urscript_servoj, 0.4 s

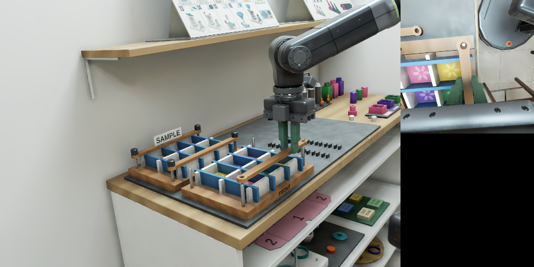R joints -67 18 94 0 68 -46, 278 344 104, 0 0 -100, -93 -38 0, 17. Torso joints 327. Base. Camera -386 845 414, 88 -36 -30, -40 -91 -9
servoj([-1.1660, 0.3185, 1.6422, 0.0015, 1.1819, -0.7946])
rq_move(216)
set_torso([0.327])
set_base([0.000, 0.000, 0.0000])

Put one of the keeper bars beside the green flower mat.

servoj([-1.1636, 0.3240, 1.6499, 0.0019, 1.1680, -0.7972])
rq_move(255)
